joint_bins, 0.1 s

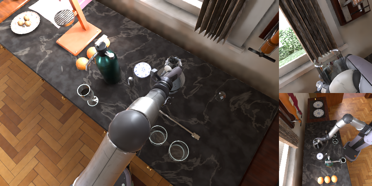R joints 144 35 -26 101 -6 46 76, 556 -513 171, 97 4 -25, 4 -100 0, 0, tips 12 33 101, 17 50 102, 3 40 103, -10 52 100. Torso joints 777. Camera 137 -369 830, 40 1 -92, -13 -99 -6

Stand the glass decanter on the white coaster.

123 128 136 117 115 120 133 0 128 128 128 128 128 128 128 128 128 128 128 128 128
